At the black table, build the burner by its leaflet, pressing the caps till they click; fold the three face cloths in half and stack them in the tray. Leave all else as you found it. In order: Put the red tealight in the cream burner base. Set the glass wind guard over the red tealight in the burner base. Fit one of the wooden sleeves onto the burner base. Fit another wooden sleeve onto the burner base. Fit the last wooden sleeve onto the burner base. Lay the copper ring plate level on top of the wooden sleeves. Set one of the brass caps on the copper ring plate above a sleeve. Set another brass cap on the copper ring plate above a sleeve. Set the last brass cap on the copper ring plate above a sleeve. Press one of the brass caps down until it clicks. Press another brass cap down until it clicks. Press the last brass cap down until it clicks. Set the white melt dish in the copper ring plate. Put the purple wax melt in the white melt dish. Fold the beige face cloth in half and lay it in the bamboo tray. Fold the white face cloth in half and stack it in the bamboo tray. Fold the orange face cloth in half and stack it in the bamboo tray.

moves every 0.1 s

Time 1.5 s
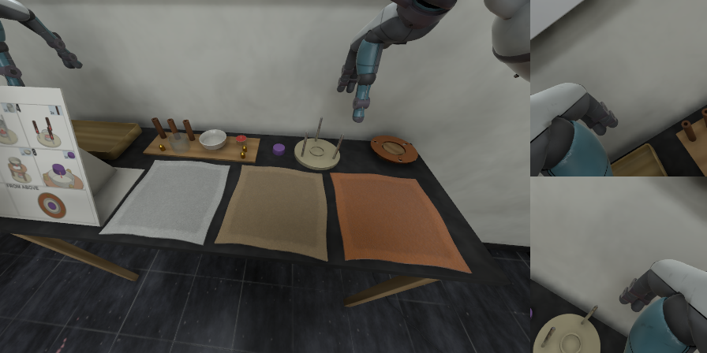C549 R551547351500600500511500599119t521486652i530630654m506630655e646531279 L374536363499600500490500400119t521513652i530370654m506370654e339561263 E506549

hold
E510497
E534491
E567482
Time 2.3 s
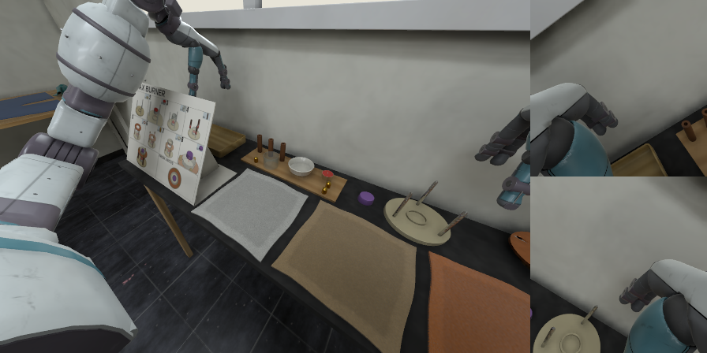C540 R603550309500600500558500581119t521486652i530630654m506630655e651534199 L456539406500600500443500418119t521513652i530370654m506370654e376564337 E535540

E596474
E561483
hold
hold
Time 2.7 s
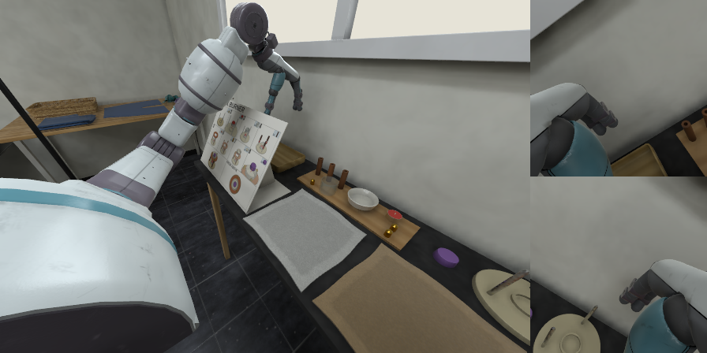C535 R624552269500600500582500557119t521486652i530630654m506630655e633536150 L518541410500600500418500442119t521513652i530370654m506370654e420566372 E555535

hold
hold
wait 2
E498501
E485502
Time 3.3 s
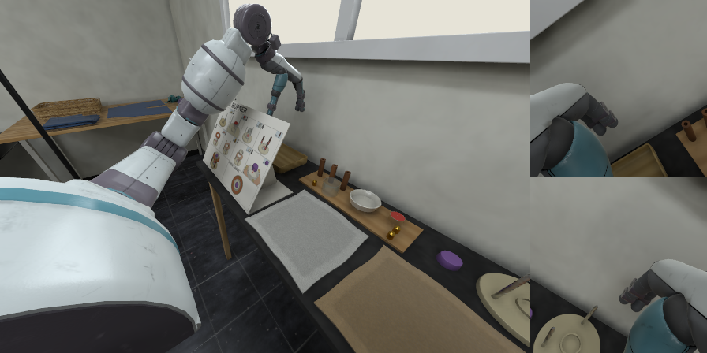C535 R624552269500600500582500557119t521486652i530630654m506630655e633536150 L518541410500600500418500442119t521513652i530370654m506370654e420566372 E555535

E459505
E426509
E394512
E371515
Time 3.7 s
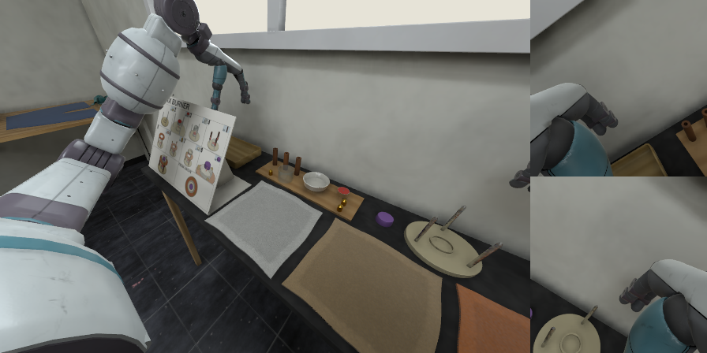C537 R605551307500600500560500580119t521486652i530630654m506630655e651536196 L459540407500600500441500419119t521513652i530370654m506370654e378565339 E536537

E360516
E363516
E379514
E406511
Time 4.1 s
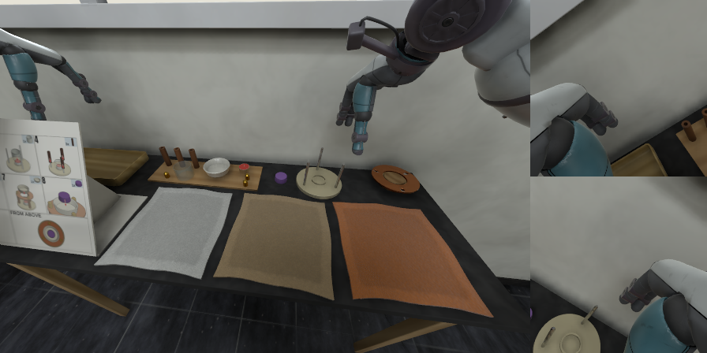C541 R546550351500600500507500600119t521486652i530630654m506630655e644534283 L369539356499600500494500400119t521513652i530370654m506370654e338564255 E503541

E442507
hold
hold
hold
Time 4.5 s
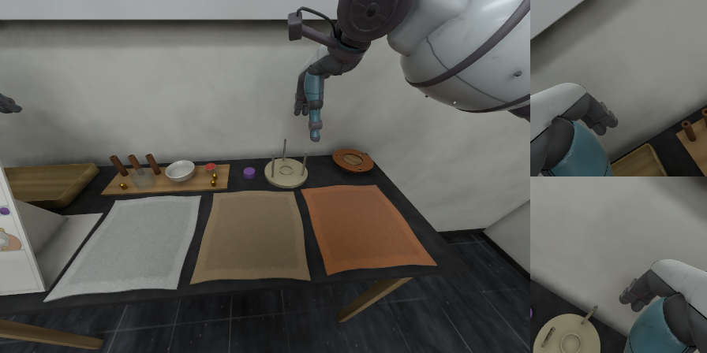C542 R527549357500600500492500600119t521486652i530630654m506630655e635534304 L352539336499600500509500400119t521513652i530370654m506370654e336564232 E495542

hold
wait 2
R493502501500497500500t500501500i500499500m500499500
R484504501500494500500t500504501i500496501m500495500
R475507502500490500500t500508501i500493501m500492500
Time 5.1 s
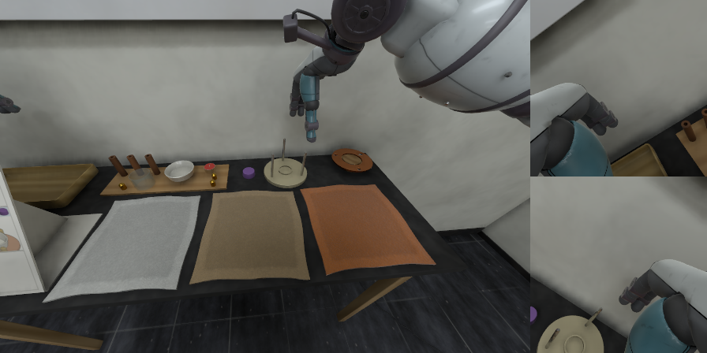C542 R525550357500600500489500599119t521487652i530628654m506630654e633534305 L352538336499600500509500400119t521513652i530370654m506370654e336564232 E495542

R468509504500487500500t500510501i500491501m500490500
R465510504500486500500t500511500i500490500m500489500
R466510503500486500500t500510500i500490500m500489500e481505514
R466510503500486501500t500510500i500490500m500489500e484506512
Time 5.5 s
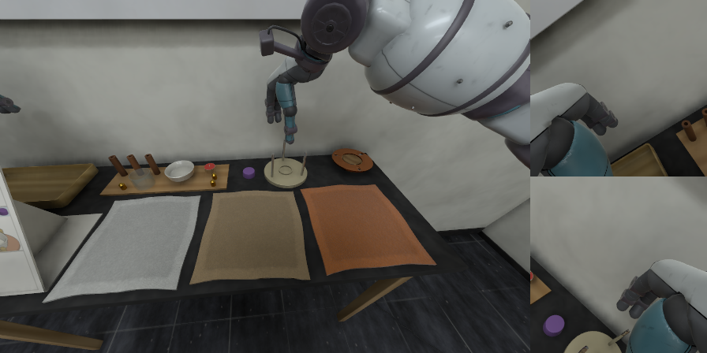C542 R511554358501600499470501595096t522500653i530616655m506617654e625537312 L352539336499600500509500400119t521513652i530370654m506370654e336564231 E495542

R465509503501486501500t500510500i500490500m500490500e483505512
R466510503501486501500t500511500i500490500m500489500
R466510503500486501500t500511500i500490500m500489500
R465510503500486501500t500510500i500489500m500489500
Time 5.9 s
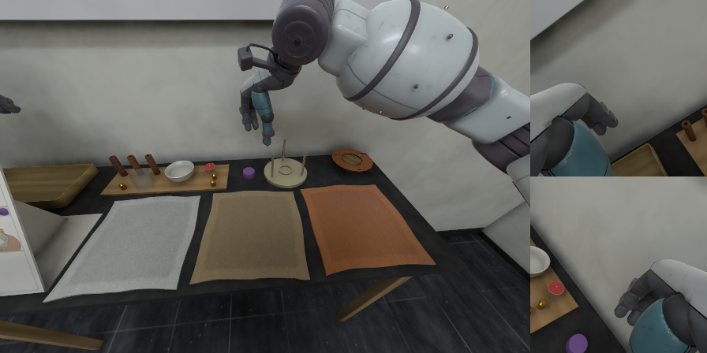C542 R495559360500600500448501586067t522514653i530602655m506601655e616540318 L352539336499600500509500400119t521513652i530370654m506370654e336564231 E495542

R465510503500486500500t500508500i500496500m500495500
R466510503500486500500t500502500i500496500m500496500
R466510504501486501500t500502500i500497500e477507511
R467510504501487501500t500501500m500499500e478506510
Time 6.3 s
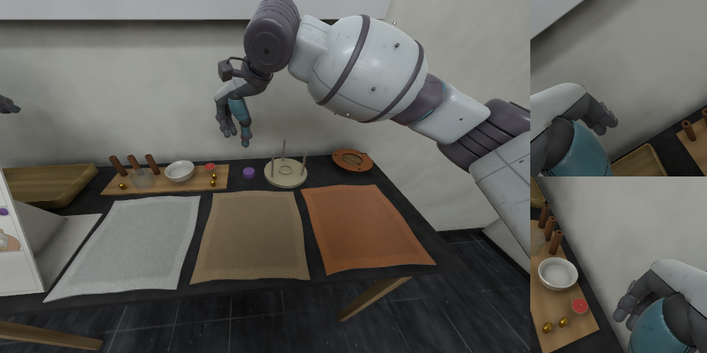C542 R479563361501600500431501573053t522521653i530595655m506594655e605543323 L352539336499600500509500400119t521513652i530370654m506370654e336564231 E495542

R468512505500488501500t500507499i500494499m500497499e475508510
R469515507500489501500t500501500i500499500m500499500e475510509
R470518509500491501500i500501500e476511508
R472519510500492501500e477511507
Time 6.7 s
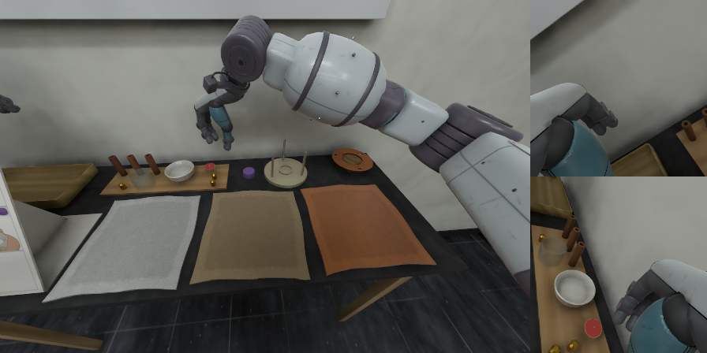C542 R467568364501600500421501561048t522524653i530591655m506593654e594547327 L352538336499600500509500400119t521513652i530370654m506370654e336564232 E495542

R472520510500493501500t500499500e477511506
R473521510501493500500
R476521509501494500500
R484522506500496501500
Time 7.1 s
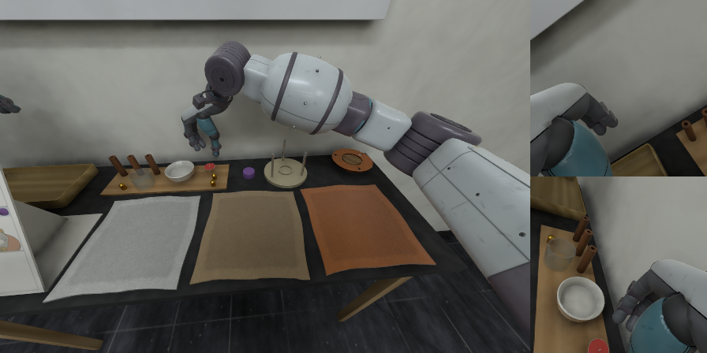C542 R454578369501600500414501552050t521523653i530593655m506593654e584552330 L352539336499600500509500400119t521513652i530370654m506370654e336564231 E495542

R493521503500498501500
R499518501
R500512500
R500506500
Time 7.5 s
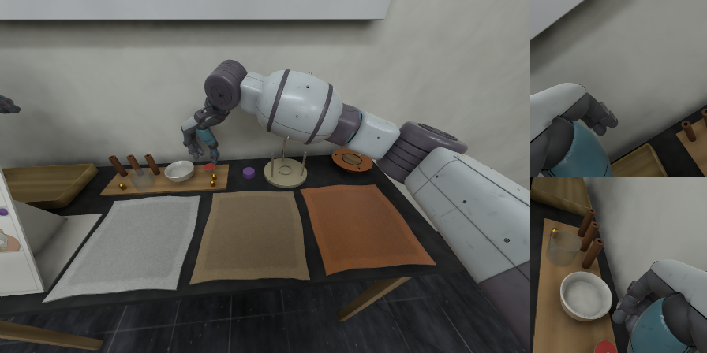C542 R452586369500600500413500550050t521523653i530593655m506593654e582556329 L352539336499600500509500400119t521513652i530370654m506370654e336564231 E495542

hold
hold
hold
R501504500
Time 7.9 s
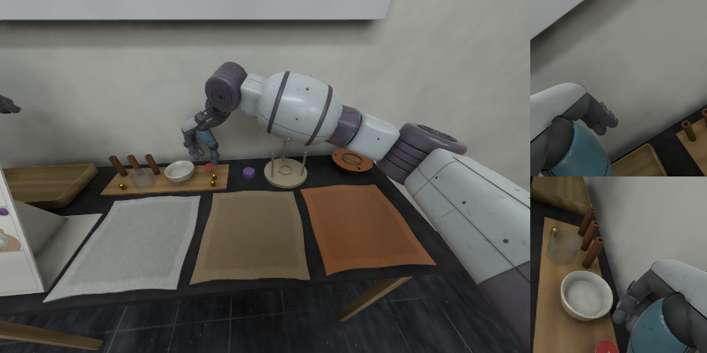C542 R452586369500600500413500550050t521523653i530593655m506593654e583557329 L352539336499600500509500400119t521513652i530370654m506370654e336564231 E495542

R501509500
R501514500
R501516500e502504499
R501516500e502504499
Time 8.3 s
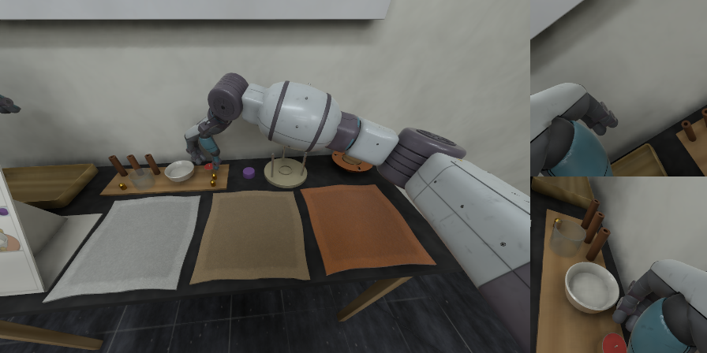C542 R453592369500600500413500550050t521523653i530593655m506593654e584559328 L352539336499600500509500400119t521513652i530370654m506370654e336564231 E495542

R501513500501500500500
R500510499
R500506499
R500503500
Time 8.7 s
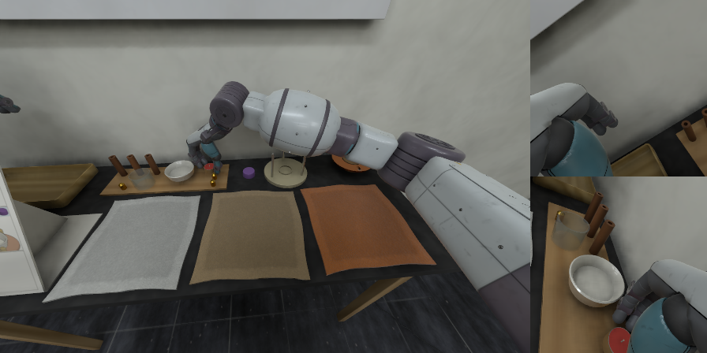C542 R453596369500600500413500550050t521523653i530593655m506593654e584561328 L352539336500600500509500400119t521513652i530370654m506370654e336564231 E495542

hold
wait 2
Rt500503500i500496500m500497500
Rt500505500i500494500m500495500
Rm500495500
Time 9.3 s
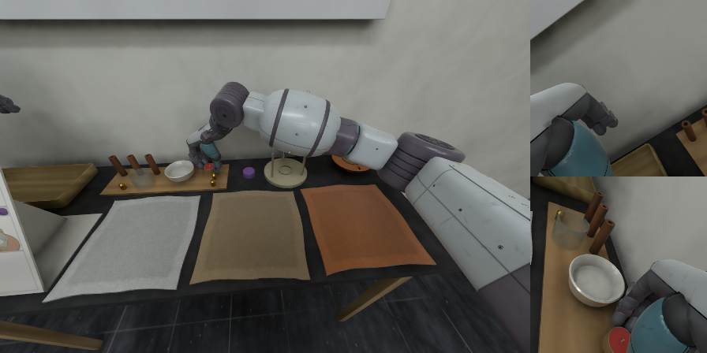C542 R453596369500600500413500550043t521526653i530589655m506589654e584561328 L352539336499600500509500400119t521513652i530370654m506370654e336564231 E495542

Rt500504500i500494500m500495500
Rt500504500i500494500m500495500
Rt500504500i500494500m500495500
Rt500504500i500494500m500495500
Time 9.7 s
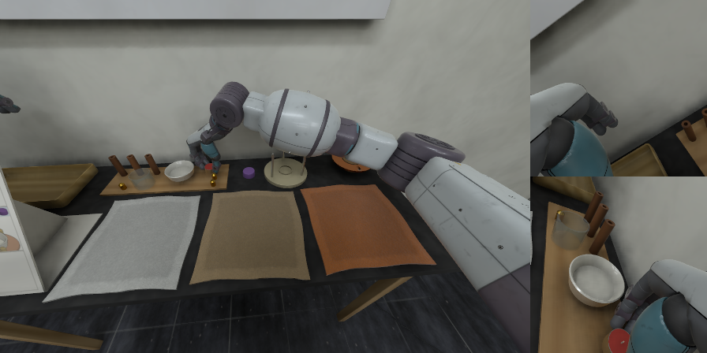C542 R453596369500600500413500550033t522530653i530582655m506583655e584561328 L352539336499600500509500400119t521513652i530370654m506370654e336564231 E495542

Rt500499500i500494500m500495500
Rt500502499i500498499m500500499
Rt500507499i500497499m500500499
Rt501512498i500497498m500500499
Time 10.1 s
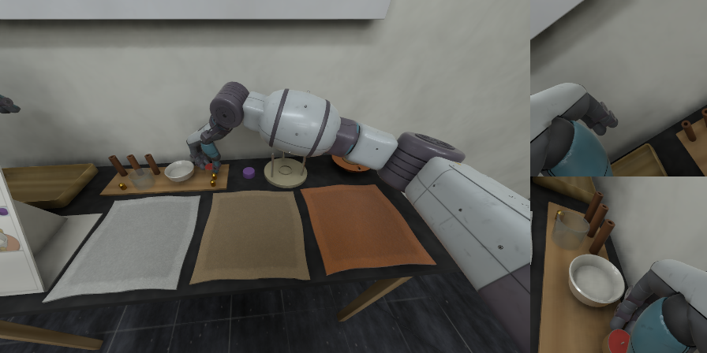C542 R453596369500600500413500550031t521530653i530581655m506583654e584561328 L352539336499600500509500400119t521513652i530370654m506370654e336564231 E495542

Ri500495498m500498499
Ri500493498m500496499
hold
hold
R500493499
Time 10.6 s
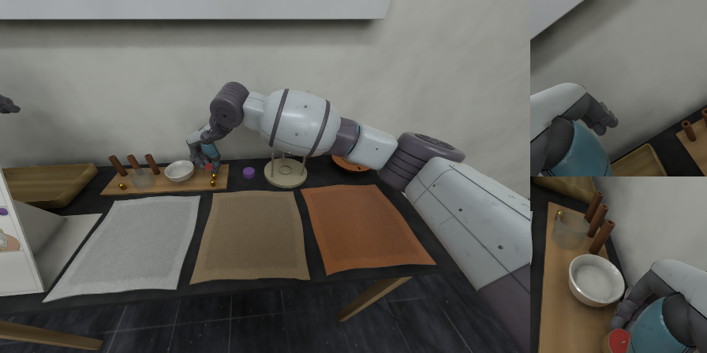C542 R453596369500600500413500550030t522531653i530580654m506582654e584561328 L352539336499600500509500400119t521513652i530370654m506370654e336564231 E495542

R501484499
R503475498
R507471498500501500500
R515472498500503500500
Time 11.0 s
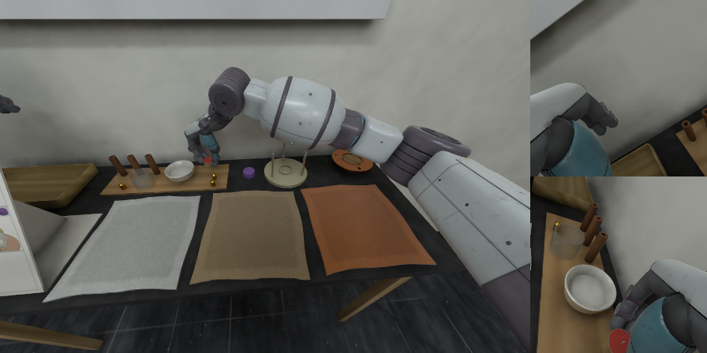C542 R454589369500600500413500550030t522531653i530580654m506582654e585557328 L352539336500600500509500400119t521513652i530370654m506370654e336564231 E495542

R523477498499504500500e518485497
R529482498499505499500
R531481499500506500500
R532482498500506500500
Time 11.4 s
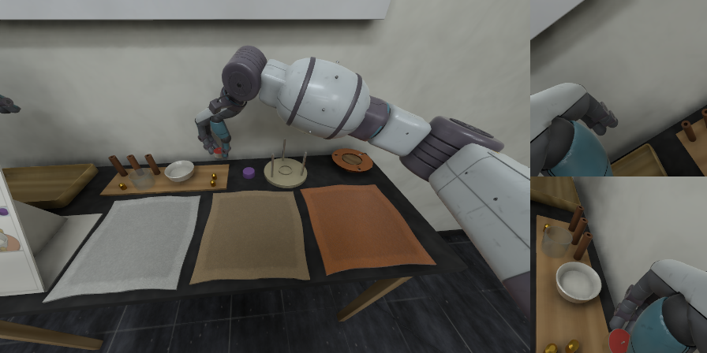C542 R466578368500600500418500557030t522531653i530580654m506582654e595552326 L352539336500600500509500400119t521513652i530370654m506370654e336564231 E495542

R532482498499505499500
R531483498499505499500
R531483499500506500500e525489490
R531483499500506500500e526488489
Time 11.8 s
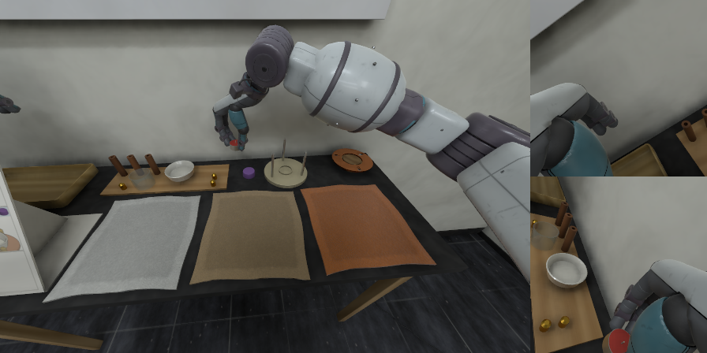C542 R478571367500600500422500563030t522531653i530580654m506582654e606548322 L352539336500600500509500400119t521513652i530370654m506370654e336564231 E495542

R532485499499505499500
R533490500499504499500
R534494501500503500500
R535497501500503500500
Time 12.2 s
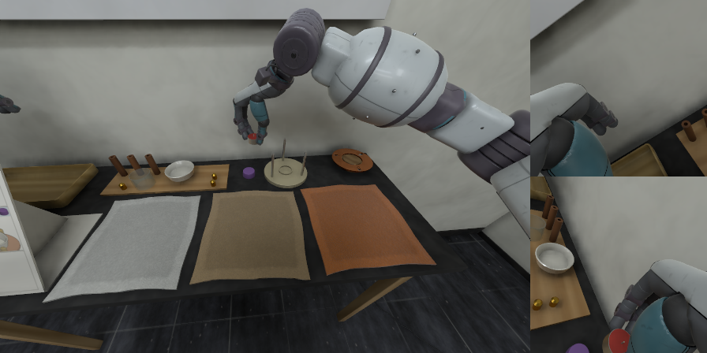C542 R494565367500600500427500568030t522531653i530580654m506582654e617546316 L352539336500600500509500400119t521513652i530370654m506370654e336564231 E495542

R536499502500503500500e528498482
R536500502500503500500
R536500502
R533503502499502499500
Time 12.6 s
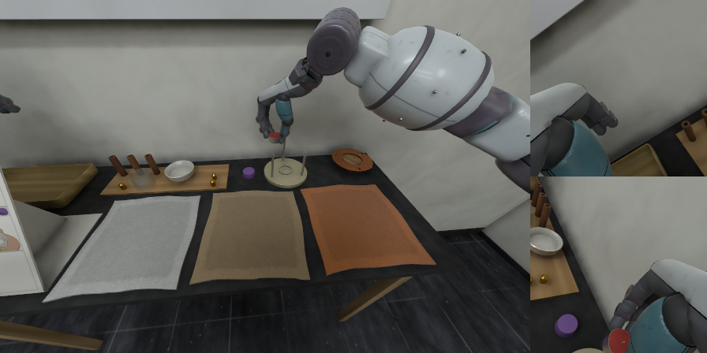C542 R510565367500600500430499571030t522531653i530580654m506582654e629546308 L352539336500600500509500400119t521513652i530370654m506370654e336564231 E495542

R528507502499502499500
R517514501
R508519500
R502518500e505504495
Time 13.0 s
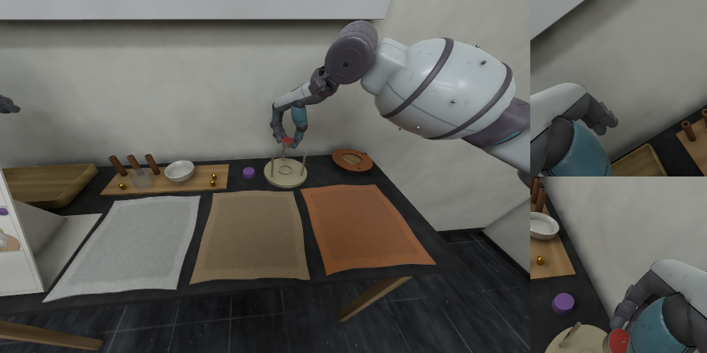C542 R518570368500600500431501573030t522531653i530580654m506582654e635549303 L352538336500600500509500400119t521513652i530370654m506370654e336564231 E495542

R500512501
R500506500
hold
R500500500
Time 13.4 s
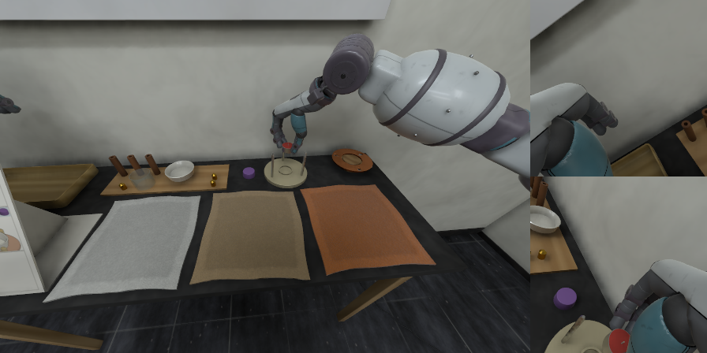C542 R518574368500600500431501573030t522531653i530580654m506582654e635550302 L352539336499600500509500400119t521513652i530370654m506370654e336564231 E495542

hold
hold
R500504500
R500509500
R500514500501501500500
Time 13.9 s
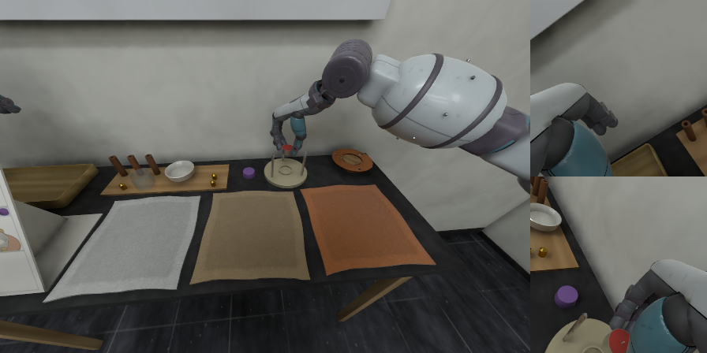C542 R518577368501600500431501573030t522531653i530580654m506582654e636551302 L352539336499600500509500400119t521513652i530370654m506370654e336564231 E495542

R500517500501501501500
R499519499
R500520499
R500519500
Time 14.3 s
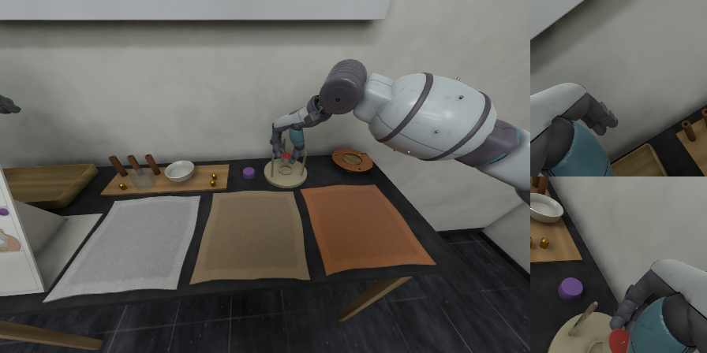C542 R518585368500600500432500573030t522531653i530580654m506582654e637555300 L352539336500600500509500400119t521513652i530370654m506370654e336564231 E495542

R500519500
R500517500
R499514500
R499510500
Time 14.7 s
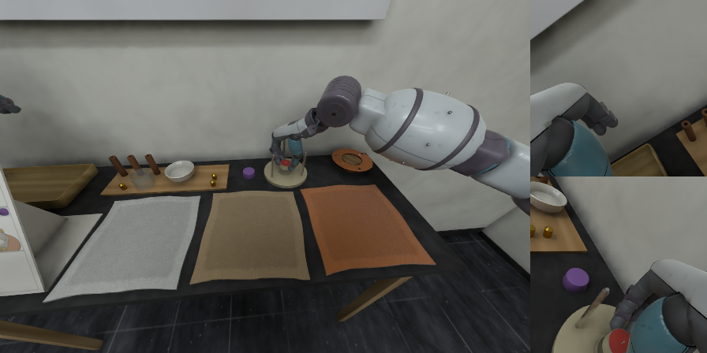C542 R518592368500600500432500573030t522531653i530580654m506582654e637558299 L352539336499600500509500400119t521513652i530370654m506370654e336564231 E495542

R500506500e500499500
hold
R500500500
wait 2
R500501500
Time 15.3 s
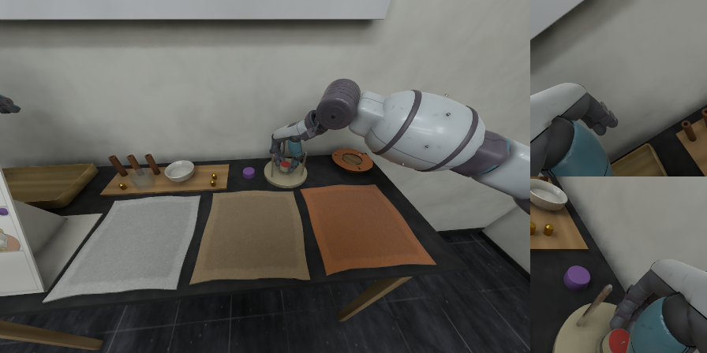C542 R518593368500600500432500573030t522531653i530580654m506582654e637558299 L352539336499600500509500400119t521513652i530370654m506370654e336564231 E495542

R500502500
R500503500
R500503500
R500503500
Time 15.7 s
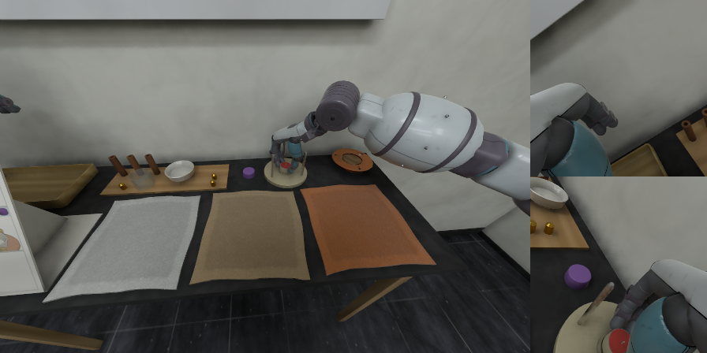C542 R518594368500600500432500573030t522531653i530580654m506582654e637558299 L352539336499600500509500400119t521513652i530370654m506370654e336564231 E495542

R500503500
R501503500
R501503500
R500504500t502510498i499494499
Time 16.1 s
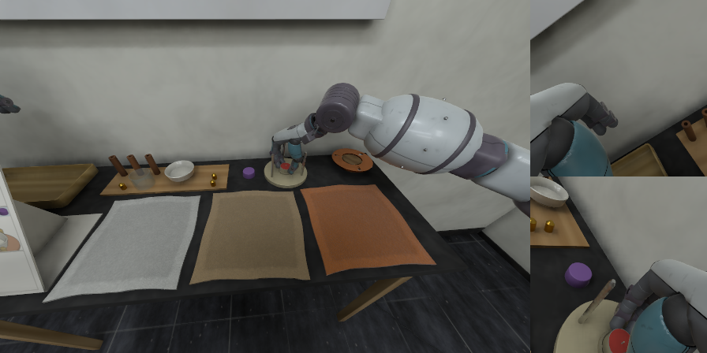C542 R518595368500600500432499573030t522531653i530580654m506582654e637559299 L352539336499600500509500400119t521513652i530370654m506370654e336564231 E495542

R500500500
hold
hold
hold
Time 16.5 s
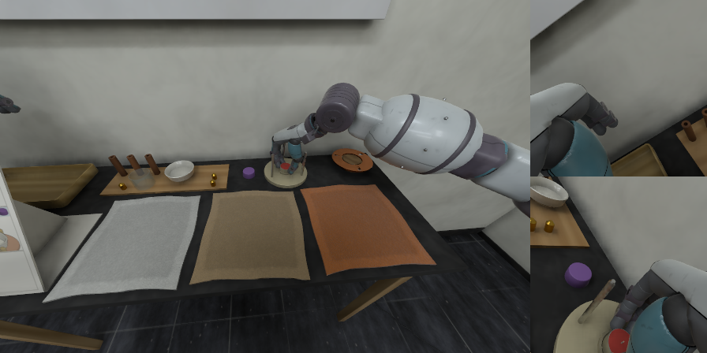C542 R518594368500600500432499573030t522531653i529581655m506582654e637559299 L352539336499600500509500400119t521513652i530370654m506370654e336564231 E495542

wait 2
Rt500506499i500496499m500498500
Rt500501500i500499500m500499500
Rt500499500i500501500m500501500
hold
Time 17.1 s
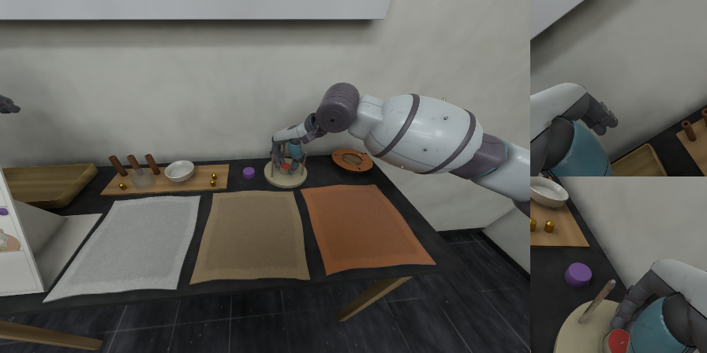C542 R518594368500600500432500573031t522530653i529581655m506582654e637559299 L352539336499600500509500400119t521513652i530370654m506370654e336564231 E495542

Rt500499500i500501500m500502500
Ri500501500m500502500
Rt500496500i500505500m500505500
Rt500494500i500509500m500509501
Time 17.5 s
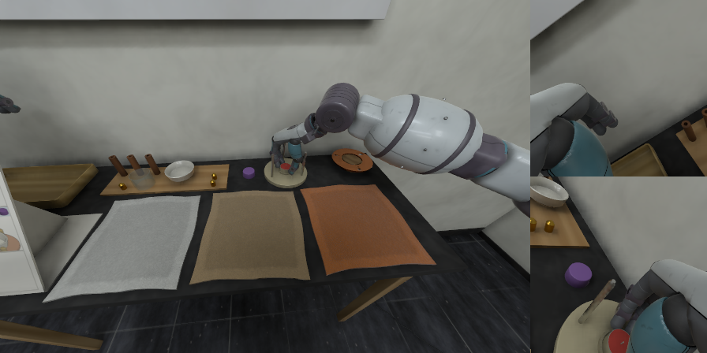C542 R518595368500600500432500573036t522528653i530584655m506585654e637559299 L352539336499600500509500400119t521513652i530370654m506370654e336564231 E495542

Rt500495500
Rt500499500m500504500
hold
Rm500499500
Rt499500500
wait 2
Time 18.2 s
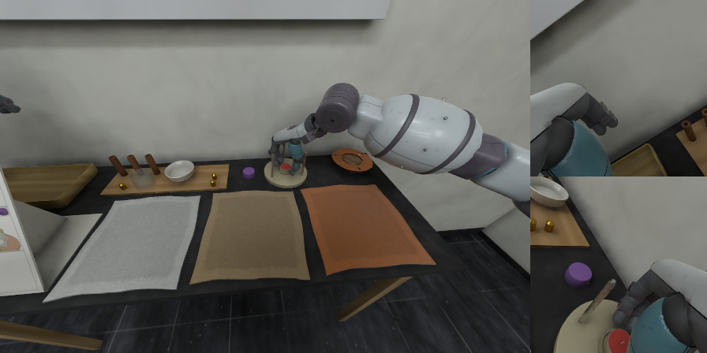C542 R518595368500600500432500573046t521524653i530591655m506591655e637559299 L352539336499600500509500400119t521513652i530370654m506370654e336564231 E495542

R500491500
R500480500
R500468500
R500460500
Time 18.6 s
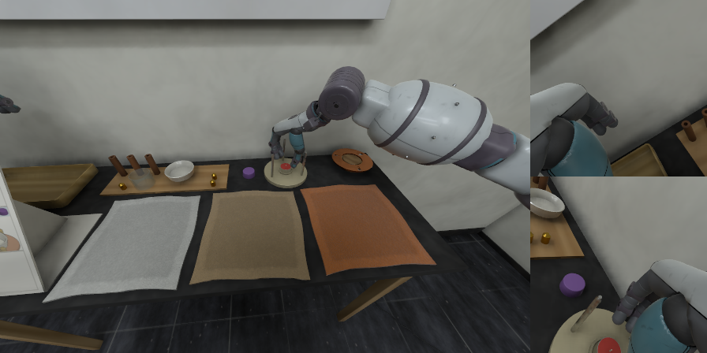C542 R518584368500600500432499573046t521524653i530591655m506591655e637556300 L352539336499600500509500400119t521513652i530370654m506370654e336564231 E495542

R500456500e495479508
R499457500t500499500i500501500m500502500e495478508
R494463499500499500500t500496500i500504500m500505500
R486471497500497500500t500492500i500508500m500508500
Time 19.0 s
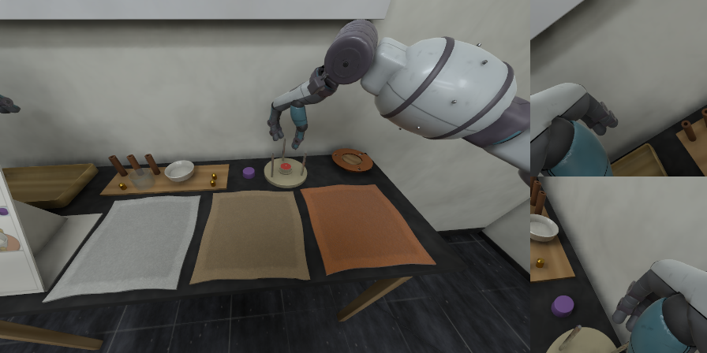C542 R516567367499600500431499572052t521522653i530594655m506594655e635548303 L352538336499600500509500400119t521513652i530370654m506370654e336564232 E495542

R474482495500495499500t500490500i500510500m500510500
R465492493500494499500t500490500i500510500m500509500
R459498492500493500500m500506500e472498521
R457500492500492500500e470498521
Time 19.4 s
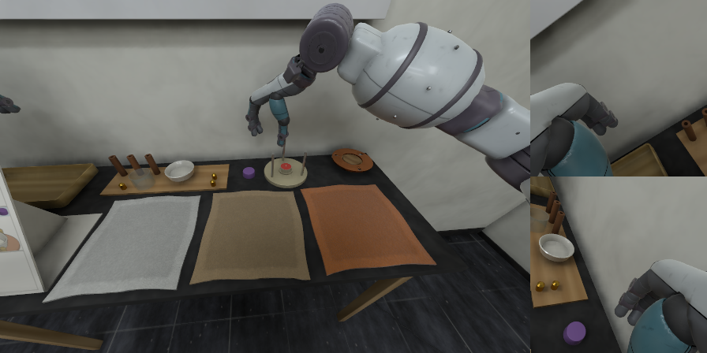C542 R501564364500600500424500565073t521511653i530605655m505604655e625546311 L352539336499600500509500400119t521513652i530370654m506370654e336564231 E495542

R457500491500491500500e470499520
R457500491500492500500e469500519
R457500492500492501500e468500518
R457500491500492501500
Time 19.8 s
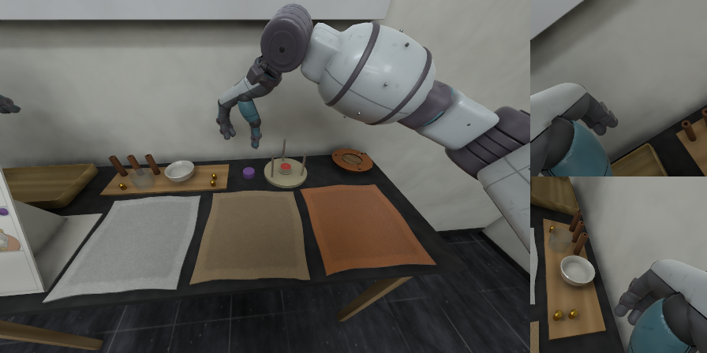C542 R482564361500600500417500555074t521511653i530605655m505605655e610546320 L352539336499600500509500400119t521513652i530370654m506370654e336564231 E495542

R458501491500492500500
R458500491500492500500
R457500492500492500500
R457501493500492501500e463498513
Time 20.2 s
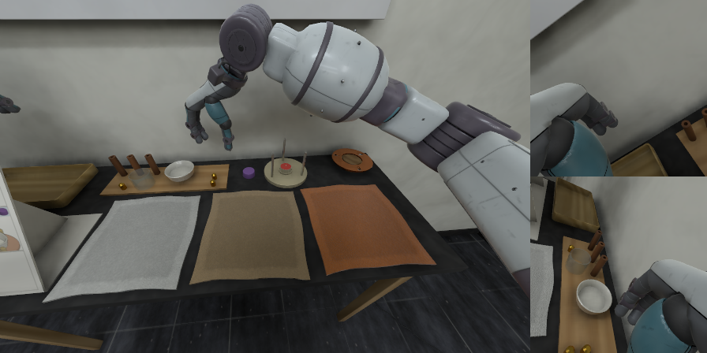C542 R463564357501600500410501545074t521511653i530605655m505605655e594546327 L352539336499600500509500400119t521513652i530370654m506370654e336564231 E495542

R457502494500491501500e464498511
R458504495500491500500
R457505495500490500500
R457506496500490501500
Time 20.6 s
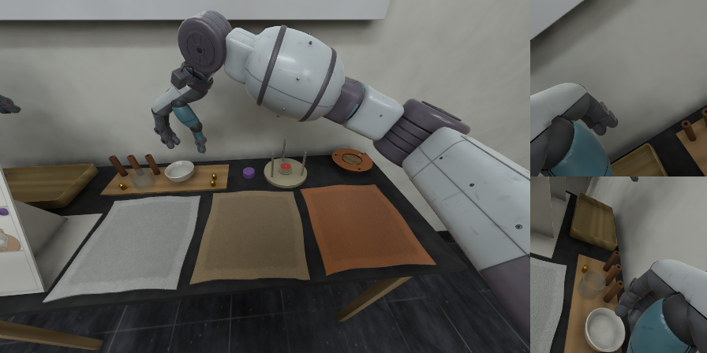C542 R445566355501600499405501531074t521511653i530605655m505605655e577546332 L352539336499600500509500400119t521513652i530370654m506370654e336564231 E495542

R457505497500490501500
R457505497501490501500e460499505
R457505497501490501500
R457504497500491501500
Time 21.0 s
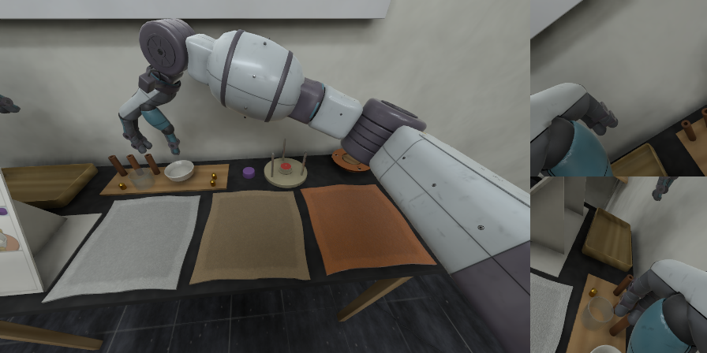C542 R426568354501600500401501516074t521511653i530605655m505605655e560546334 L352538335499600500509500400119t521513652i530370654m506370654e336564232 E495542

R457505496500491500500
R458506496501490500500
R461509497501491501500e462500497
R467513498500493501500
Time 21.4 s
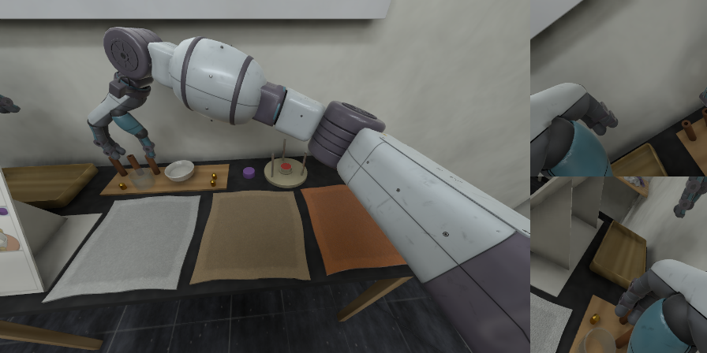C542 R408571352501600499400501503074t521511653i530605655m505605655e541547333 L352539336499600500509500400119t521513652i530370654m506370654e336564232 E495542

R481520499500496501500
R493525499
R499521501
R500515500
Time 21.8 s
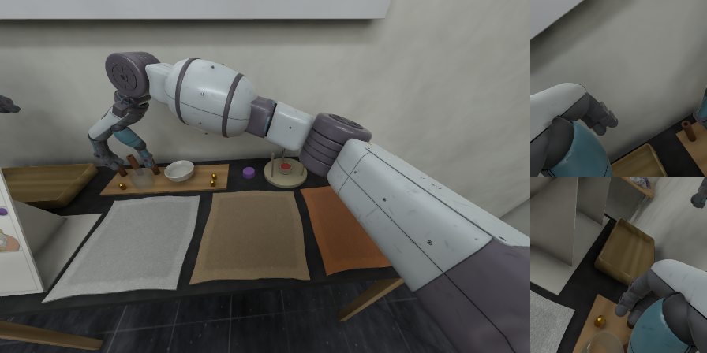C542 R404580352500600499400500500074t521511653i530605655m505605655e536552331 L352538336499600500509500400119t521513652i530370654m506370654e336564231 E495542

hold
R500502500
hold
hold
R500504500
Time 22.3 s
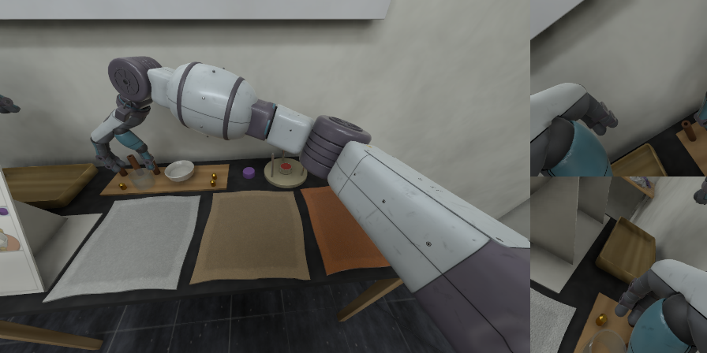C542 R404581352500600500400500500074t521511653i530605655m505605655e537553331 L352538336500600500509500400119t521513652i530370654m506370654e336564231 E495542

R500509500
R501514500501499500500
R501516500
R500516500
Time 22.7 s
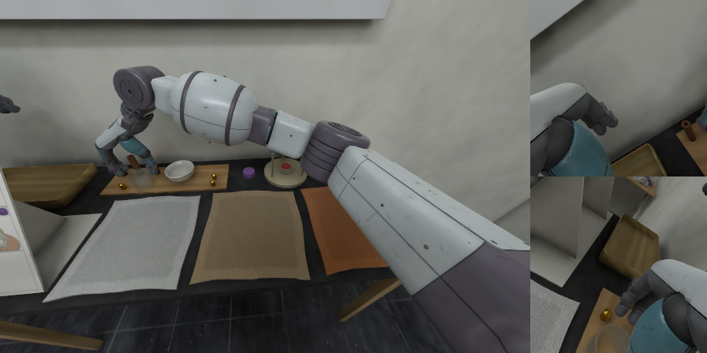C542 R405587352500600500400500499074t521511653i530605655m505605655e538557331 L352539336499600500509500400119t521513652i530370654m506370654e336564231 E495542

R500513500e503505499
R500510500e502502500
R501506500
R501504500
